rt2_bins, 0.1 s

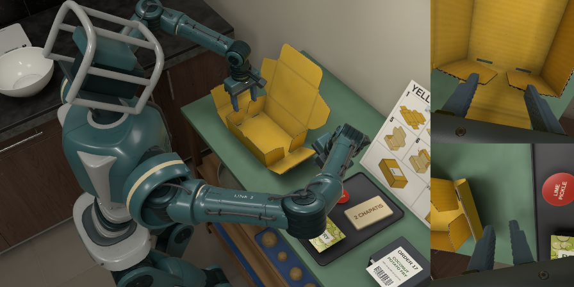R 506 -228 109, -1 40 -92, 5 -92 -40, 20. L 490 141 87, 4 -1 -100, -100 -4 -4, 62. Base. Camera -128 -897 1243, 29 61 -74, 85 -52 -10

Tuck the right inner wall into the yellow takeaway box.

0 128 127 116 142 131 129 208 128 128 128 129 131 128 127 128 128 128
